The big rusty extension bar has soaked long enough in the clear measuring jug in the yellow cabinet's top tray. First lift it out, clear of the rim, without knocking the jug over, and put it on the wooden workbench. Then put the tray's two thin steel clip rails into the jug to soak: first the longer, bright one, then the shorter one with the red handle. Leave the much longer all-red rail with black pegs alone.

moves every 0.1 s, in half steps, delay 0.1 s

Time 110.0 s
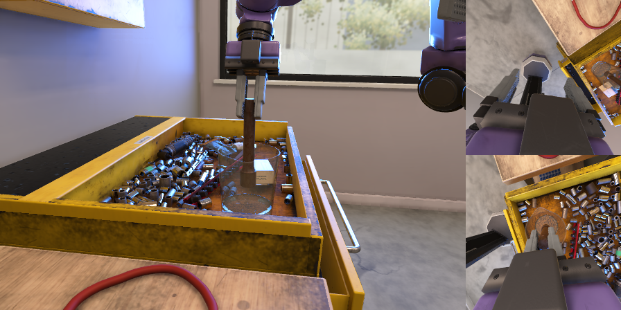C517 R512518386494594467402501521021e593438393 L552489301500600500445500583094e634454298

R502372475e531494485
R503396453e525500479
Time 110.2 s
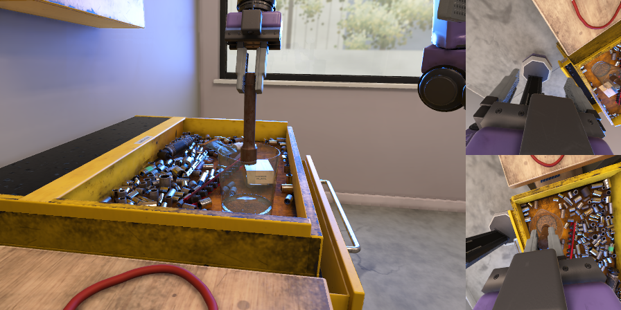C517 R512507386494594467402501521021e596437394 L552489301500600500445500583094e634454298

R504432421e519504471
R503464395
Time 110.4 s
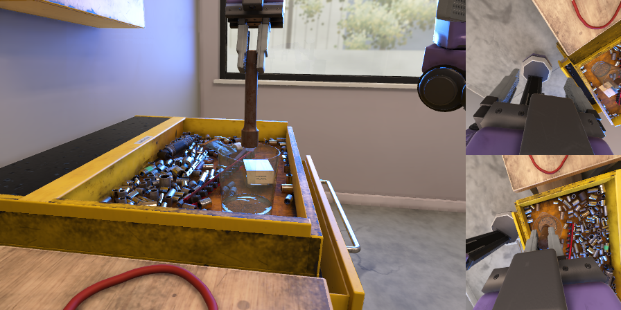C517 R512499382494594467402501521021e598437392 L552489301500600500445500583094e634454298

R505494372
R504512359
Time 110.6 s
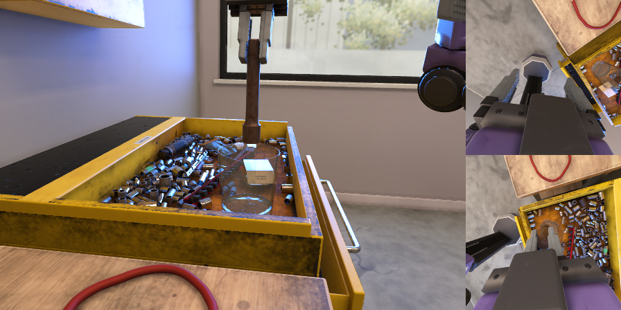C517 R512496374493594467402500521021e600437390 L552489301500600500445500583094e634454298

R506522351
R507526350
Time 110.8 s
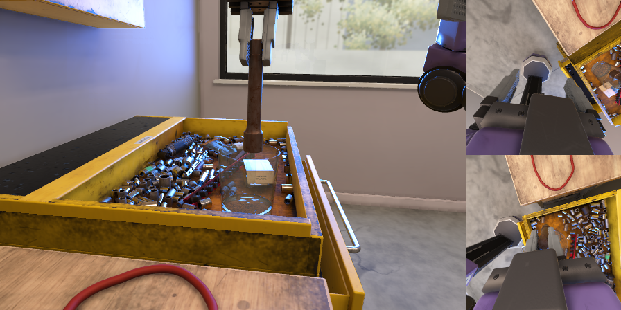C517 R513498363493594467402500521021e600438386 L552489301500600500445500583094e634454298

R508534354e488518463
R507542360e480518473
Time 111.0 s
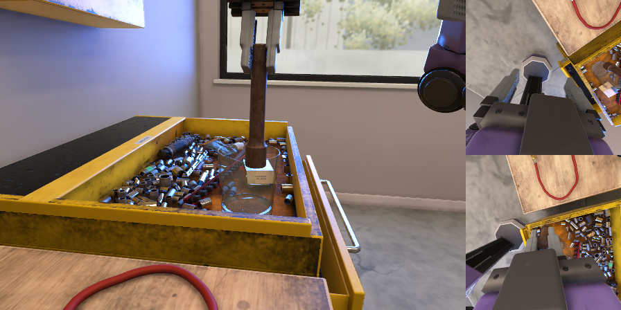C517 R513500351493594467402500521021e600440381 L552489301500600500445500583094e634454298

R506556370e469516485
R504568378e462518489
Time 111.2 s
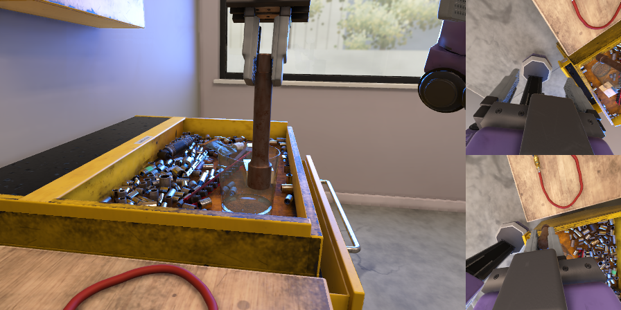C517 R513504339493594467402500521021e599442379 L552489300500600500445500583094e634454298

R505578394e459522488
R504578411e459524488
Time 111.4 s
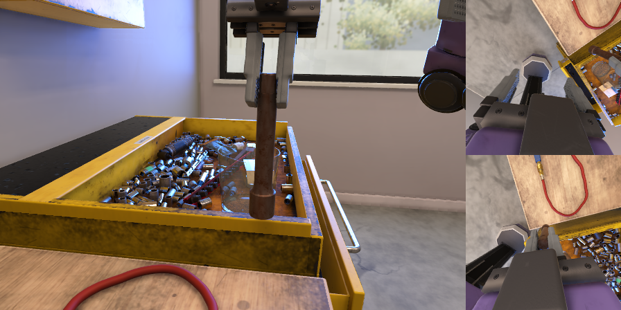C517 R514510330493594467402500520021e596443377 L552489301500600500445500583094e634454298

R503566436e468522487
R503546457
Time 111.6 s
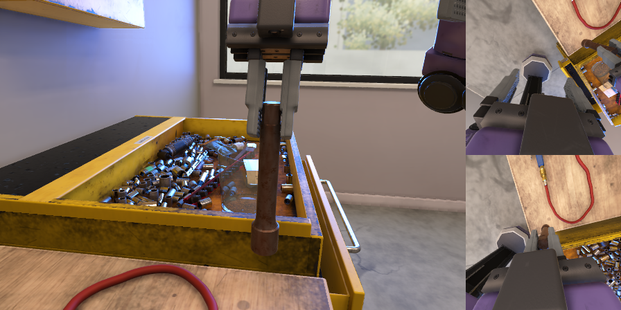C517 R514516323493594467402500520021e593445376 L552489300500600500445500583094e634454298

R503524479
hold
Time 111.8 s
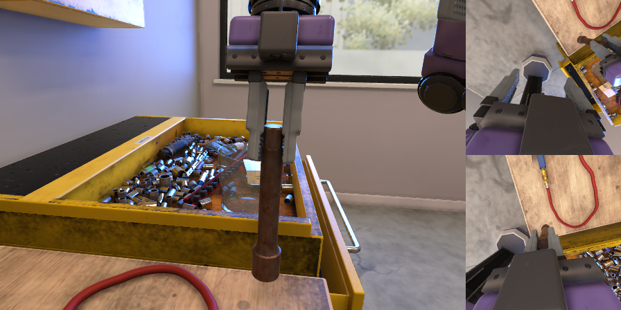C517 R514521319493594467402500521021e591447375 L552489300500600500445500583094e634454298

hold
hold
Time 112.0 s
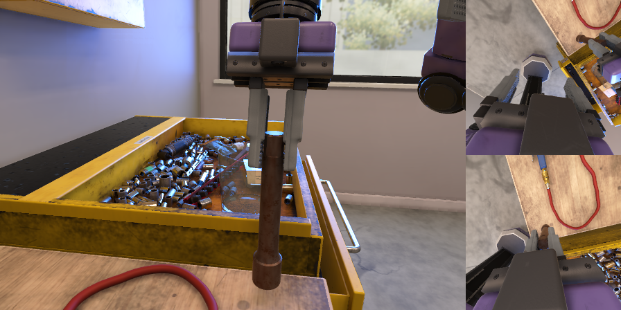C517 R514521318493594466402500521021e590447374 L552489300500600500445500583094e634454298

hold
R501508502
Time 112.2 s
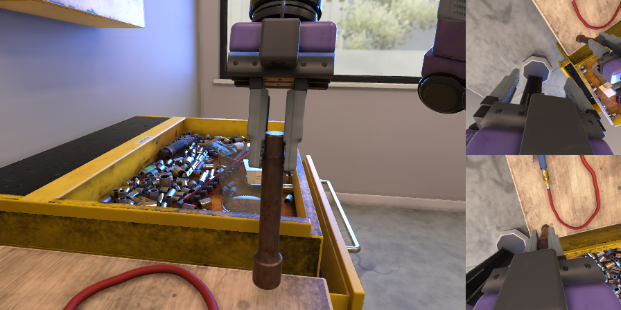C517 R514521318493594466402500521021e590447374 L552489301500600500445500583094e634454298

R501520502
R501534502
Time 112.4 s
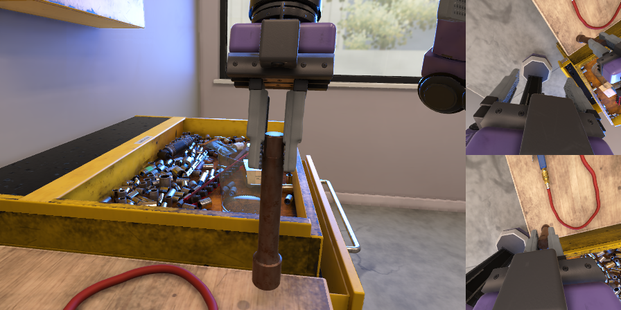C517 R514522318493594466402500520021e590447374 L552489300500600500445500583094e634454298

R501538502
R501534502
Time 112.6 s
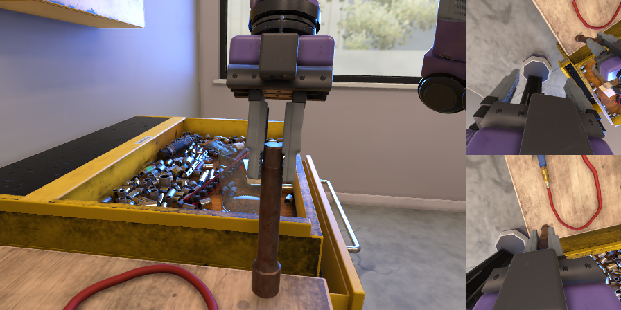C517 R514525318493594466402500521021e590448374 L552489300500600500445500583094e634454298

R503522501
hold
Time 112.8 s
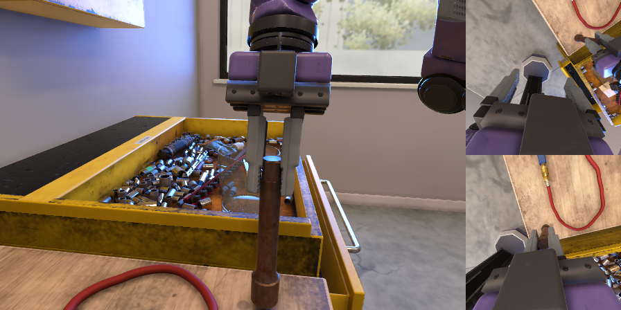C517 R514528319493594466402500521021e589449373 L552489300500600500445500583094e634454298

R503502501
hold
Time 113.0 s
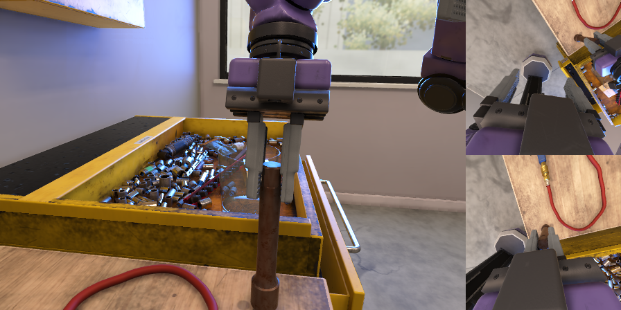C517 R514529318493594466402500521021e588449373 L552489300500600500445500583094e634454298

hold
hold
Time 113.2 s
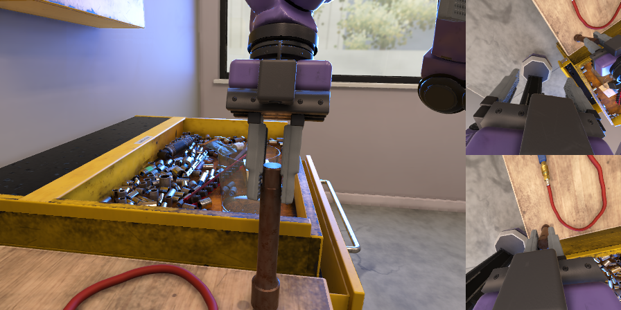C517 R514530318493594467402500520021e588449373 L552489300500600500445500583094e634454298

R501498502500500500523
hold
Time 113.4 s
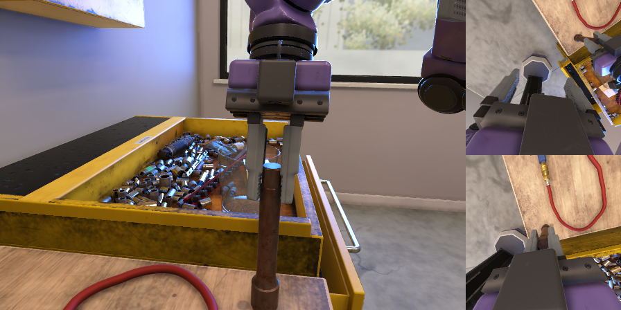C517 R514530318493594466402500521022e588449373 L552489300500600500445500583094e634454298

R503500501
hold
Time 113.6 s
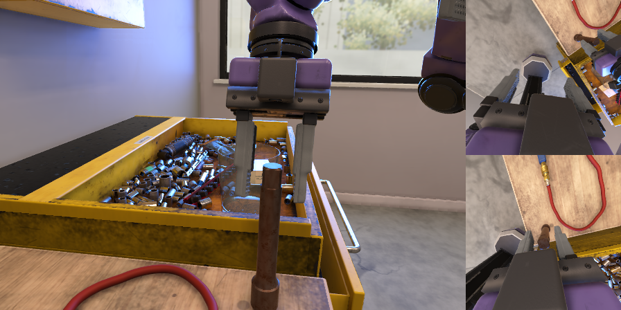C517 R514529319493594466402500521044e588449373 L552489301500600500445500583094e634454298

hold
hold
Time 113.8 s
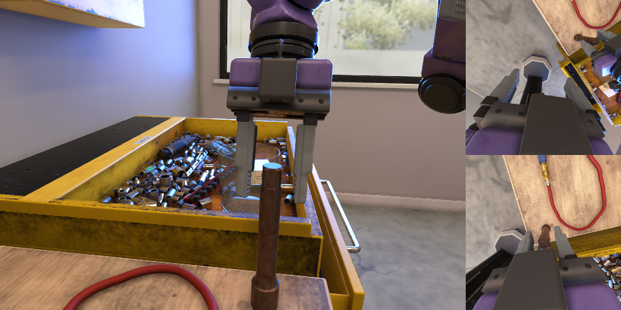C517 R514529319493594466402500521044e588449373 L552489301500600500445500583094e634454298

hold
hold
